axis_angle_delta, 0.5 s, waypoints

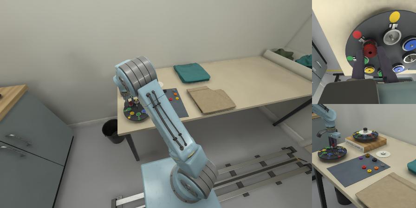R 573 236 71, 1 -1 -100, 17 -99 1, 23. Camera 17 167 638, 65 -15 -74, -23 -97 0

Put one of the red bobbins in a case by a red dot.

position: 0.1 0.0 -1.0; rotation: -0.78 -0.62 -0.11 0.4; gripper: 0.0
